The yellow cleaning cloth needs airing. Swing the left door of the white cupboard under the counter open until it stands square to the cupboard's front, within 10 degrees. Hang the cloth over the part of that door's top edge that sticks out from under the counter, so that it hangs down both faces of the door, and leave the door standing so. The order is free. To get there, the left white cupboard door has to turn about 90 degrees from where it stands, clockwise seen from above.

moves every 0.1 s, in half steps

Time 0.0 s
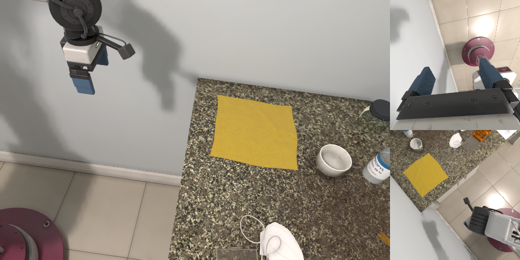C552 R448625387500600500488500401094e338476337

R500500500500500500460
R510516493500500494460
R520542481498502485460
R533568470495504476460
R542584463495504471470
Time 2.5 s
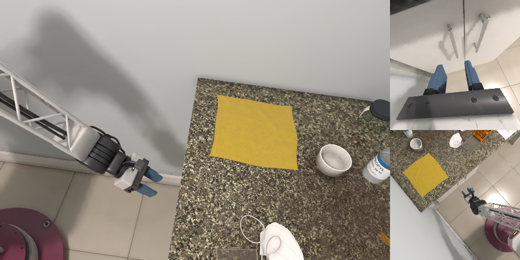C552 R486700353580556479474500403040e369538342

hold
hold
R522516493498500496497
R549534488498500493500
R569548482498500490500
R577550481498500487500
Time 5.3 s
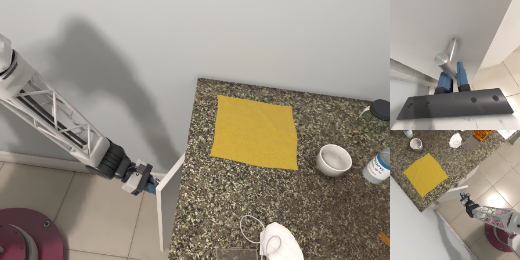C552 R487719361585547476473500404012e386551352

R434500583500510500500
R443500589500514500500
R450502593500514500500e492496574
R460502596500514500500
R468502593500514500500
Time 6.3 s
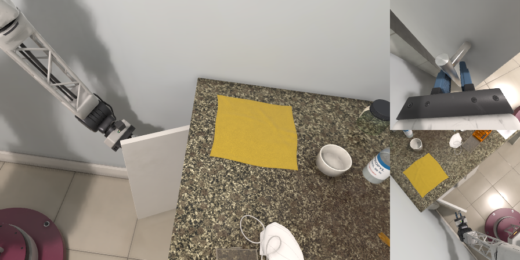C552 R468719396578547460454500411026e381551379

R501500501
hold
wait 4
R475486512501494501508
R449470523500488503518
R434462513502482504500
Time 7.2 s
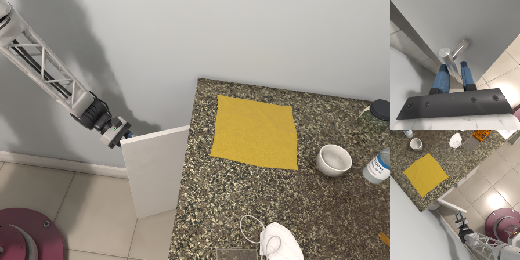C552 R463716399580548463458500409026e376547378

R435462491502476507500e445444463
R442466466503472508500e456438451
R450470448503472511500
R464474442503470511500
R482474446502466510500
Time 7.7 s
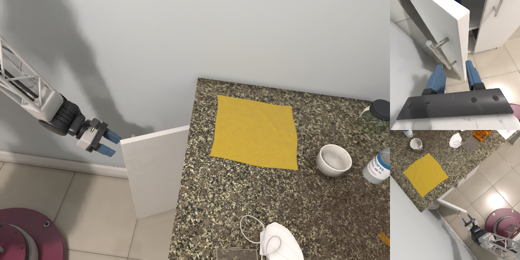C552 R449708392582554482478500402044e363533364

R501476452500464511500
R517478461500464511500
R533478476500470511500
R542482490500476508500
R546482512499484507500
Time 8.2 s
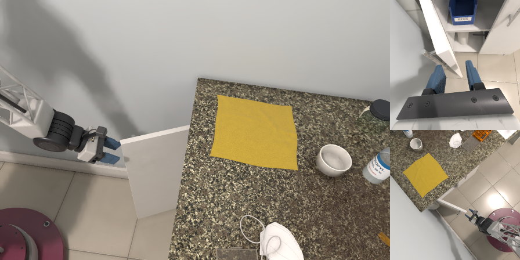C552 R454701382578562508510500401044e356529348

R542484534499488507500
R525486553499492507500e506498514
R501494566499498507500e491504519
R488496576499508504500e496502534
R486498577500516503500e518494554
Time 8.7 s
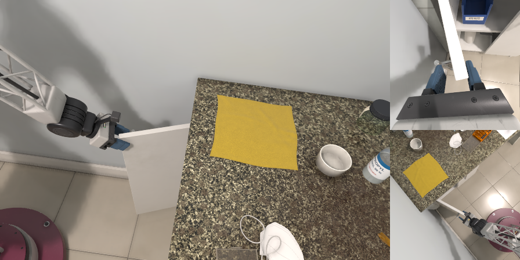C552 R458699396574567510514500401044e356528352

R489502568501520501500
R492502558500520500500
R496500551500518500500
R498500550500516500500
R500500544500514500500
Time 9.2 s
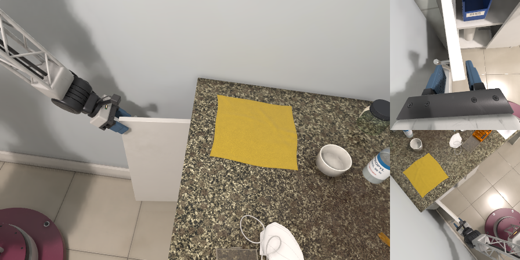C552 R456699411574567498497500400044e363527366

R502500537500510500500
R503500530500510500500
R503500527500508500500
R501500520500506500500
hold
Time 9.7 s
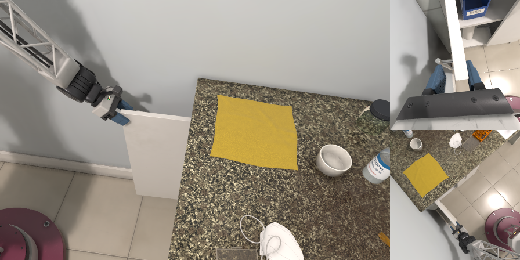C552 R457699419574567491488500401044e365527373

hold
hold
hold
R497470497500500508500
R494438492502500518500e489430479
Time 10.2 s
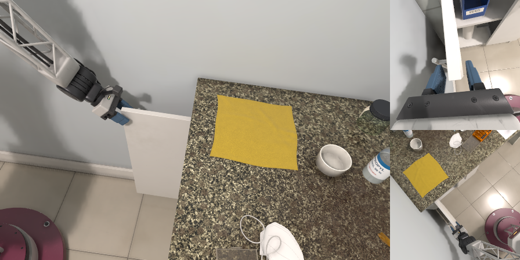C552 R456697418572568491488500401044e365525373

R494410489504500525500e487402469
R496406483504500531500
R516410477504500531500
R537424466503502530500e522418474
R552440461503502527500e530440476
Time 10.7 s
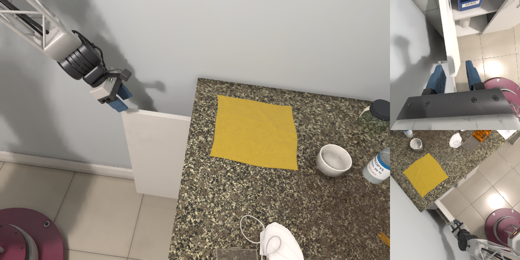C552 R459675413553584494488500401044e365501365

R561452461502500524500e534456477
R563458461504500522500e537466480
R561460461502502521500e537472480
R559460462502502521500e538472483
R563460461501500523500
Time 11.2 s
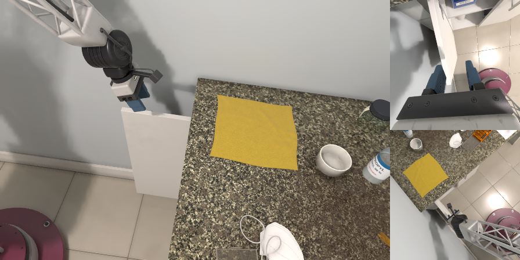C552 R473665404537593495487500401044e374492359

R573460456502500524500
R579462453504502525500
R583464451503502527500
R587468453504500522500
R590474452502500515500
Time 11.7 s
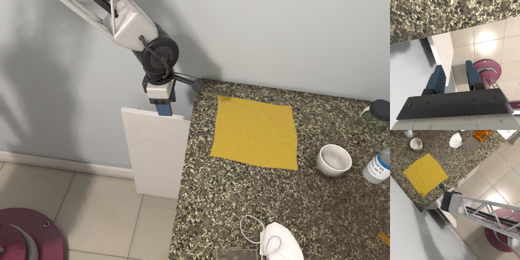C552 R495654391514599498486500401044e387491354

R593478449500500508500
R594484451499502507500
R596488452500502506500
R596496452502500507500
R597496454502500507500
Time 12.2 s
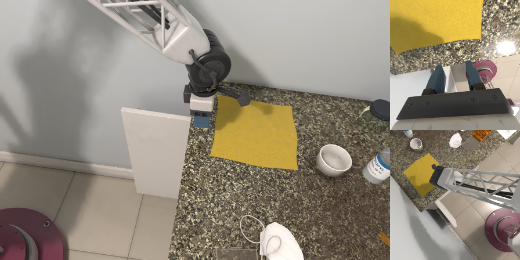C552 R519650378507600499486500401044e402498349

R597496454500502506500
R596496455500502506500
R590498455500500506500
R576498461500500506500
R557498474
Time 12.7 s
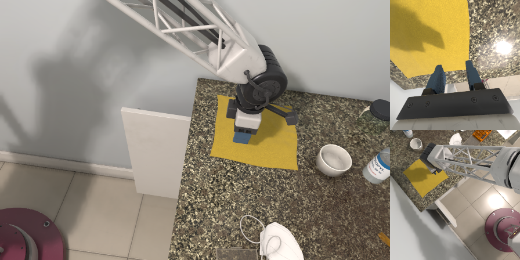C552 R543649367501600500485500401044e418507345

R535500486
R515500492500500500500
R504500498
hold
R500500500
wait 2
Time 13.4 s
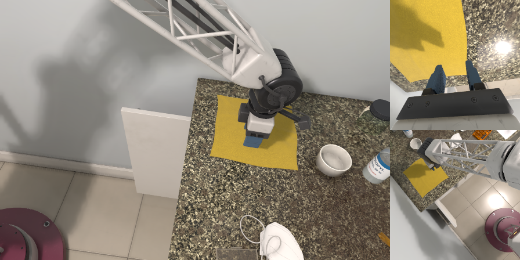C552 R548649365500600500485500401044e421510344

R511526500
R523550499
R525564496500502500500
R524554498
R515548498
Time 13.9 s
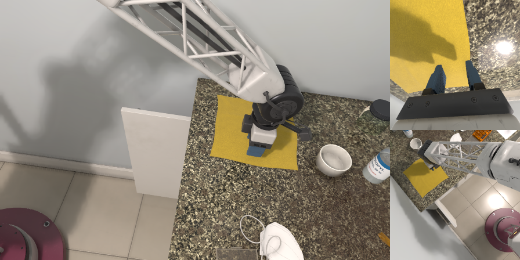C552 R552660364500600500484500401044e428517344

R510536498
R506530500
R501528501500500500489
R500516503
R500506503500500500478
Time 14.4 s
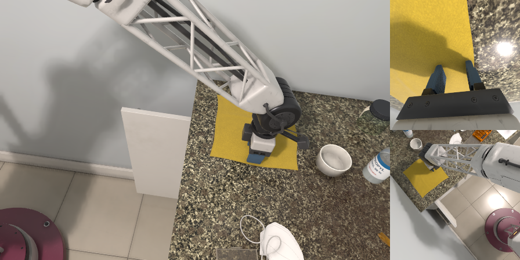C552 R554667364500600500484500401044e432521345

hold
R500506503500500500490
R500506503500500500490
R500506503500500500490
R499506501501500501490
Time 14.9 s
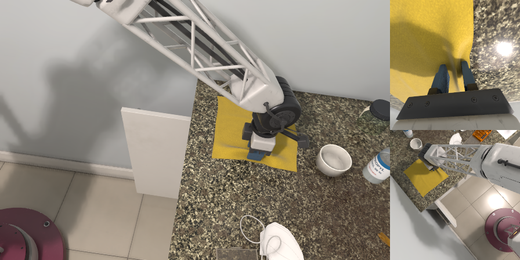C552 R554667365500600499484499401029e432521345

R499506501501500501490
R499506501500500500490
R499506501500500500493
R499506501500500500492
R499506501500500500495
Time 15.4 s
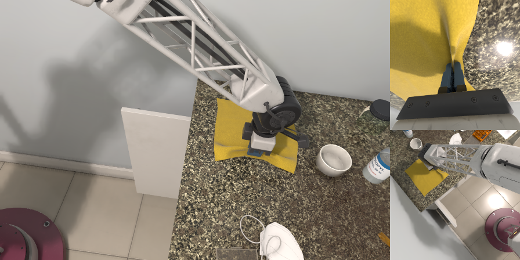C552 R554667365500600500484500401004e432521345

hold
hold
hold
hold
hold
R499474507
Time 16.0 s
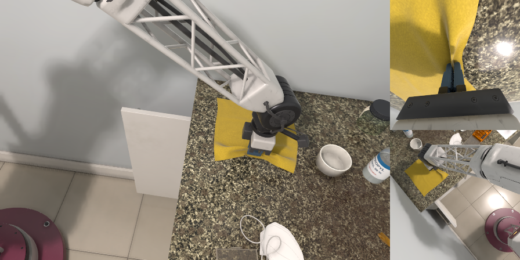C552 R554667365500600499484499401003e432521346

R496438516
R497404524
R493394529
R483394536503500500500
R472400545506500500500
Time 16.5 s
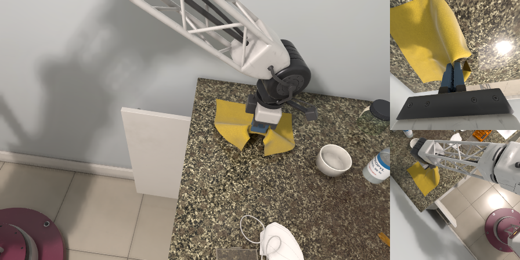C552 R552645372500600500484500401003e422511347

R456414557511498500500
R443422565518498498500
R433434569522498496500
R427444574522498496500
R422452575523498499500
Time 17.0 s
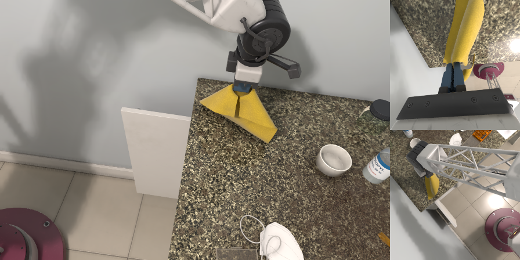C552 R539627387502599513485514402003e404498348

R420458575523498499500
R417468576523498499500
R412476574521498498500
R410488572517498496500
R407498569513498498500
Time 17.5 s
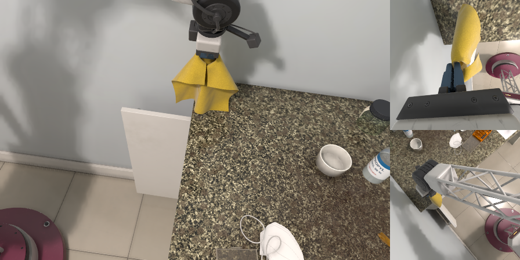C552 R515618408505594533488533406003e386489350

R405512565510500501500
R406518563508500500500
R408522562508498500500
R413522556508498500500e462482511
R430520544506500500500
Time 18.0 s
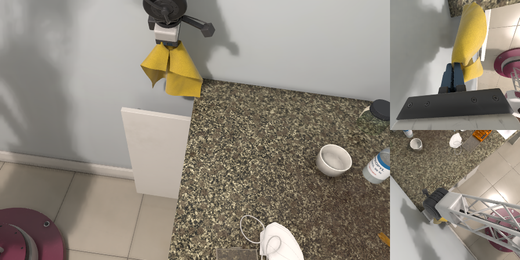C552 R493622423505592539489540409003e373484353

R449514532506500500500
R474508517
hold
hold
hold
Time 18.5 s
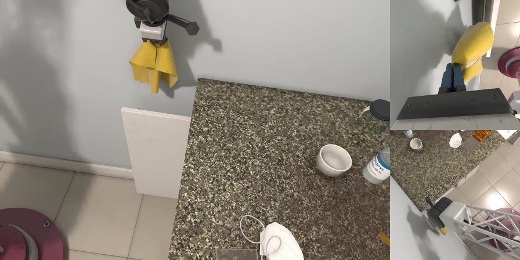C552 R484624428505591542489543410003e371483354

hold
hold
hold
hold
R500530500
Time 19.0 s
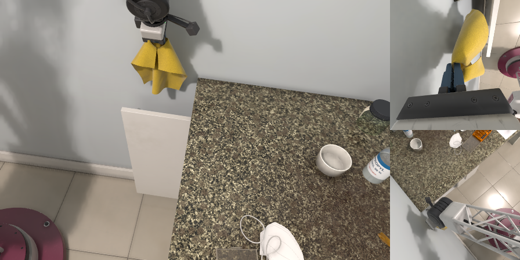C552 R484624428505591542489543410003e371483354

R500564500
R499592499
R499598499
R499604499
R500604497
